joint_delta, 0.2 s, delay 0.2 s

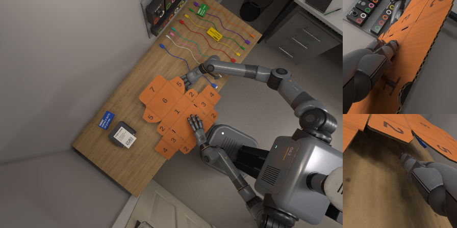R joints 27 44 -35 67 102 -41 -74, 625 -263 795, 23 16 -96, 51 82 26, 27, tips 58 103 74, 33 140 100, 6 153 102, -22 144 97. L joints -18 4 -35 86 -34 3 5, 460 -3 774, 62 -13 -78, -51 69 -52, 28, tips 54 -105 74, 34 -145 91, 6 -154 100, -22 -144 97. Torso joints 739. Base. Camera 583 71 2068, 3 -7 -100, -89 -46 0

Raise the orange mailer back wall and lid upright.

R513470501489489517484499t500499500i501502496r500499501 L553590422562553337566501t508503501i500502503m500502502r500500500 B500500500
